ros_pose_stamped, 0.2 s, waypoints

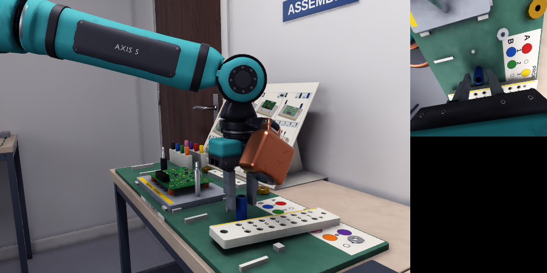R 529 -275 50, 0 0 -100, 100 -7 0, 36. Camera 178 -729 265, 51 84 -16, 85 -52 -3
pose: {position: {x: 0.5295, y: -0.2753, z: 0.0504}, orientation: {x: -0.730, y: -0.683, z: 0.000, w: 0.000}}
gripper: {position: 0.0360}

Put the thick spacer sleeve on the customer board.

pose: {position: {x: 0.5294, y: -0.2754, z: 0.0509}, orientation: {x: -0.726, y: -0.688, z: 0.001, w: 0.002}}
gripper: {position: 0.0000}
